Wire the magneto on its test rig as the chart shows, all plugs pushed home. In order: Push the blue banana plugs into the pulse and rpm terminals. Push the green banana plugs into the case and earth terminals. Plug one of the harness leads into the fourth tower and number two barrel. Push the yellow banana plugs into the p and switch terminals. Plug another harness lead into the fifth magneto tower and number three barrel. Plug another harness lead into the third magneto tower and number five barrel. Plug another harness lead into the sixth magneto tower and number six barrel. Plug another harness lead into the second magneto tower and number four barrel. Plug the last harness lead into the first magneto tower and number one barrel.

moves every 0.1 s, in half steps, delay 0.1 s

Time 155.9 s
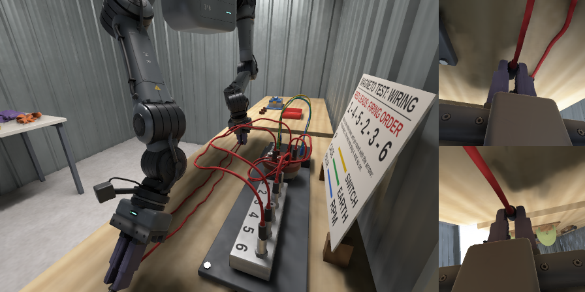C522 R455582307469576442586497450013e446470386 L527585472517593532409503541013e538510538

R528412493518508472500e448424475 L474462490468486505500
R536414499517510470500 L478462489468486505500
R543420508517510470500 L480462491467488504500
R547426513517510470500 L484460493466488502500
R552432516517510470500 L488460492466488502500
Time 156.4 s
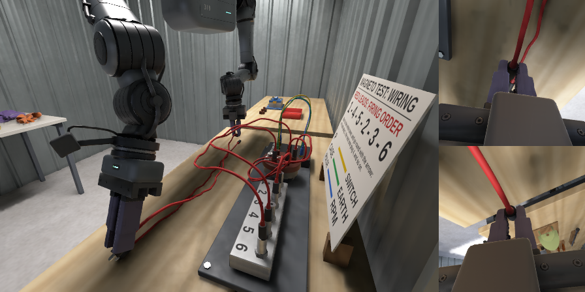C522 R461560305484588456580485442013e431451380 L520576469510599505405508529013e542511551

R555436520517512470500 L490460490467488504500
R556442524516512469500 L491460489466488502500e524494527
R557448525514512470500 L494460489466486502500e531492519
R556454527516514472500 L497460487467486501500e539492509
R560456529514514470500 L503462487466488500500e541490500
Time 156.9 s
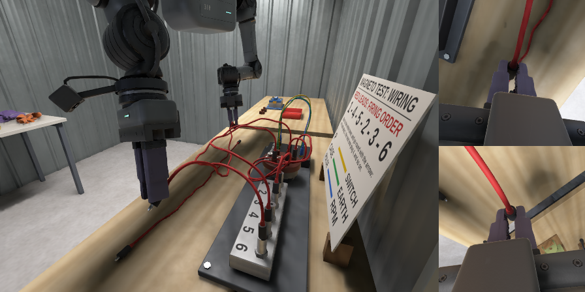C522 R476542311507595469567473431013e425443380 L516564467509596473402513513013e550510560

R558460530514514470500 L503462485466488500500
R556468534514514470500 L503464485466486500500
R559474534513514471500 L508466481467486498500
R559480534514516473500 L511468478466484497500
R559486534514516473500 L514470476466484497500
